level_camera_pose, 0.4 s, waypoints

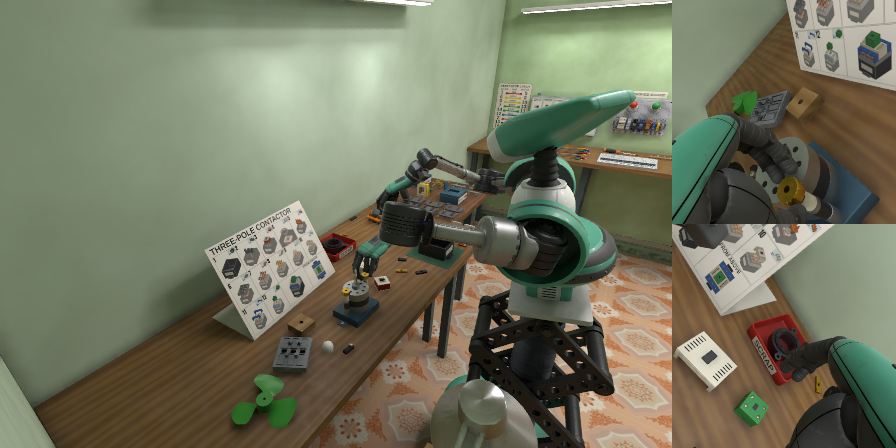R 197 570 1241, 0 100 1, -99 0 12, 88, tips 15 -5 125, 24 98 125, 7 98 126, -10 40 66, -21 39 59. L 68 661 969, -13 98 -14, 82 18 54, 26, tips 15 -26 124, 24 -68 126, 6 -67 125, -10 -40 66, -22 -39 60. Base. Camera 1578, -2 44 90, 100 4 0
R549643560500600501401500512088t500500500i500500500m500500500r500500500l500500500 L517665492487598486582518554026t500500500i500500500m500500500r500500500l500500500 B500500500

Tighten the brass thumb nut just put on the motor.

Rt500499500l500500499 L517665492487598486531518593025t501500500
